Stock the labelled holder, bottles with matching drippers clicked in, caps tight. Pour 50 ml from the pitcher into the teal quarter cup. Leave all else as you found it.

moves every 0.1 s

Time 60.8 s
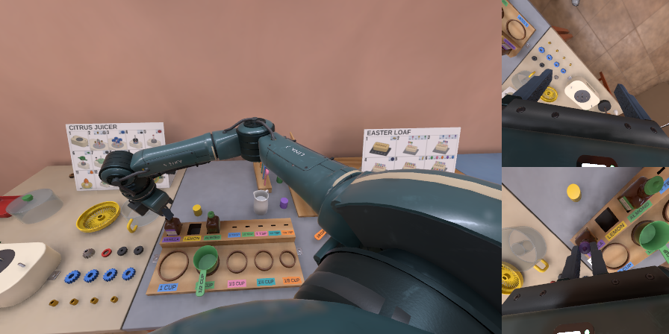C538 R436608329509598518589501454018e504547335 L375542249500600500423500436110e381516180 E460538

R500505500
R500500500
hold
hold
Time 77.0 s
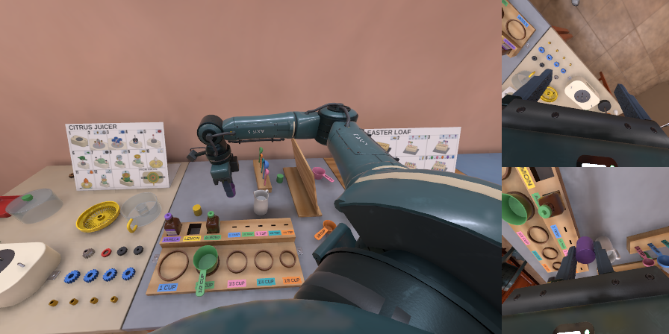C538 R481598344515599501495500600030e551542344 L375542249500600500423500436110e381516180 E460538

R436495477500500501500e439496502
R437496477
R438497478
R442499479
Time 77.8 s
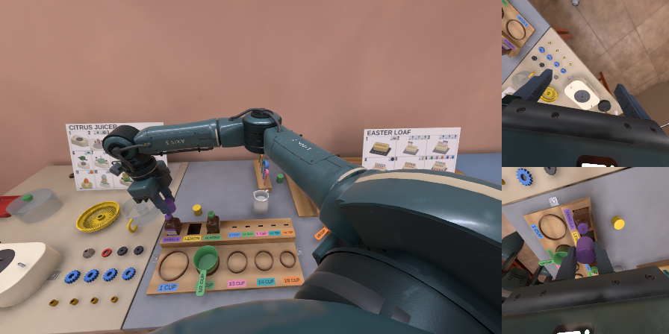C538 R440599329514599501495500600030e507542337 L375542249500600500423500436110e382516180 E460538

R494506499
hold
hold
hold
R500502500499500500500
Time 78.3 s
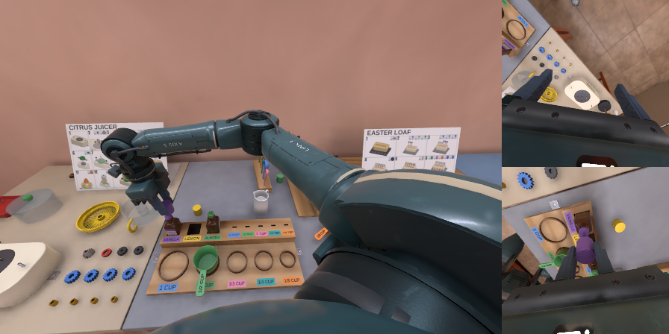C538 R438600329514599501495499600030e506543336 L375542249500600500423500436110e381516180 E460538

R498503500
R497504500
R497505500
R497505500501500500500
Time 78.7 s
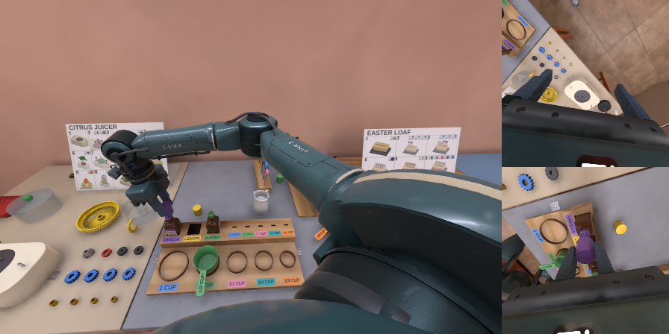C538 R438601329514599500495500600030e505544336 L375542249500600500423500436110e381516180 E460538

R497505500
R497505500
R498505500
R499505500
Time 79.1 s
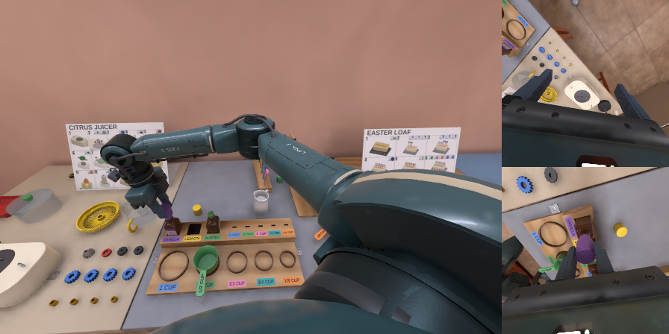C538 R436603329514599501495500600030e504545335 L375542249500600500423500436110e381516180 E460538

R500506500
R500506500
R500506500
R500506500
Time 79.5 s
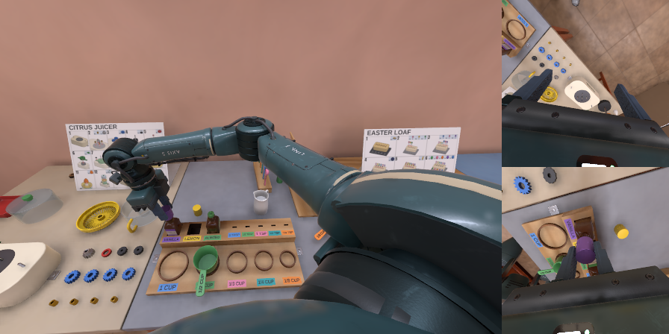C538 R436606329514599501495500600030e504546335 L375542249500600500423500436110e381516180 E460538

R500504500
R500503500
R500503500
R500503500
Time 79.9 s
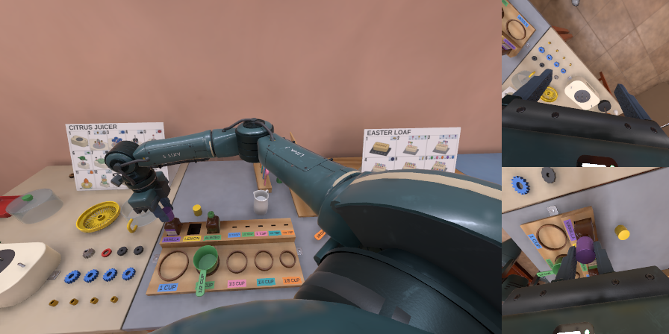C538 R436608329514599501495499600030e503547335 L375542249500600500423500436110e381516180 E460538

R500504500
R500505500
R500506500
R500506500
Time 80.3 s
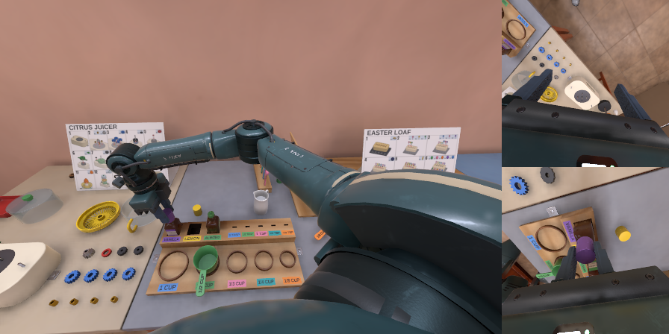C538 R436609329514599501495499600030e503548334 L375542249500600500423500436110e381516180 E460538

R500500500
hold
hold
hold
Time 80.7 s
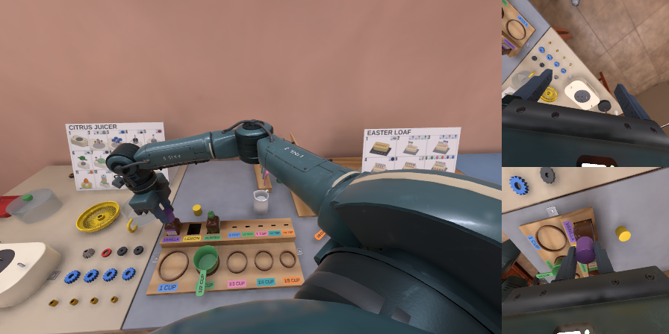C538 R436609329514599501495500600030e503548334 L375542249500600500423500436110e381516180 E460538

hold
hold
R500500500500500500516
hold
hold
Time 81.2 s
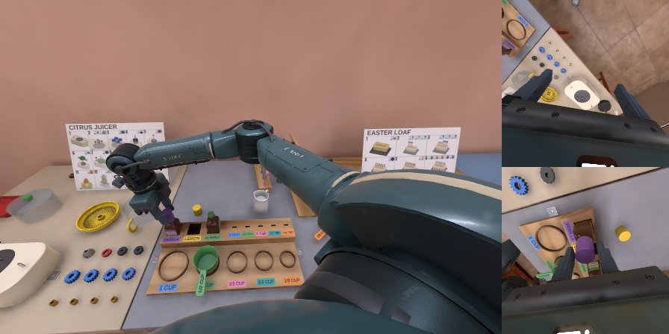C538 R436609329514599501495499600044e503548334 L375542249500600500423500436110e381516180 E460538

hold
R500495500
R499483501
R498476501500493500500
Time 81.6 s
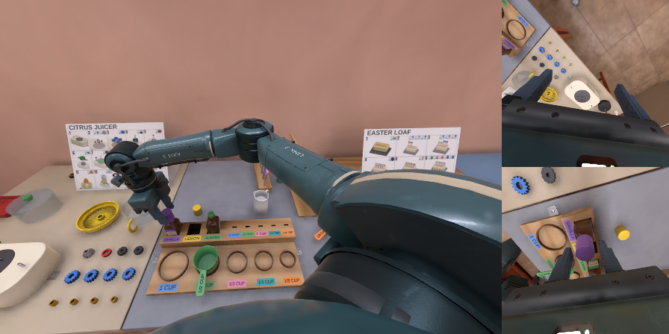C538 R436606329514599501495499600046e503546335 L375542249500600500423500436110e381516180 E460538

R498483501499476501500
R499494500499461502500
R499499502499455502500
R499500501499454502500
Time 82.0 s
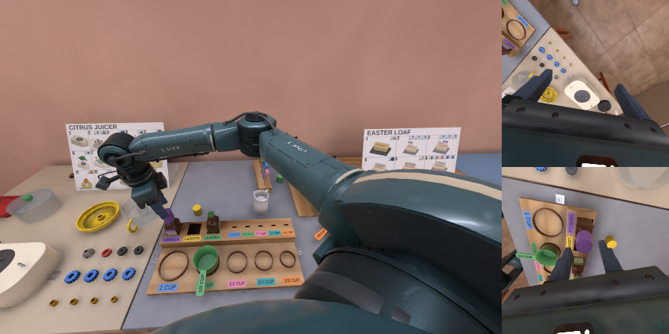C538 R436602329510599506449500586046e505544335 L375542249500600500423500436110e381516180 E460538

R500500500498453502500
R500500500498453502500
R500500500498453502500
R500500500497453501500
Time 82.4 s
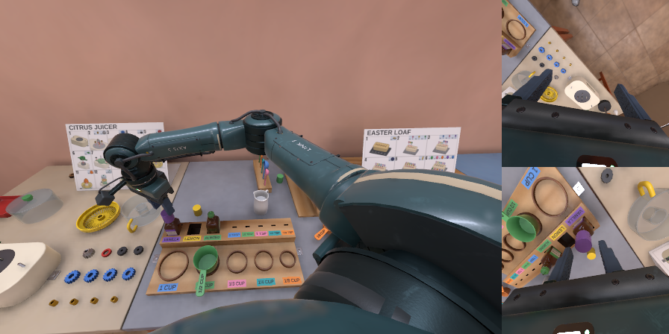C538 R435602329503600508406500533046e508543337 L375542249500600500423500436110e381516180 E460538

R500501500497454500500
R500501499498454500500
R500500499498453500500
R501499500497453500500
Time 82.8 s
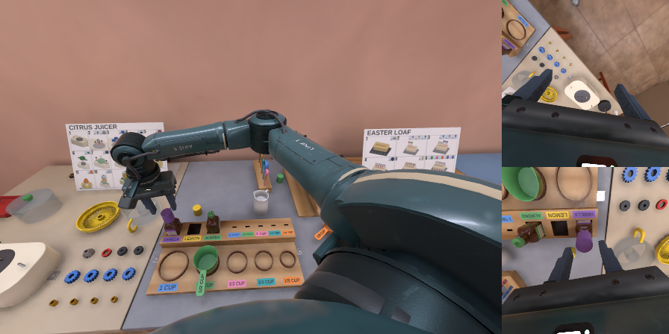C538 R435602329498600505406500466046e511544338 L375542249500600500423500436110e381516180 E460538

R501500500498453499500
R501501499498453499500
R501501499499453498500
R501504500499458498500
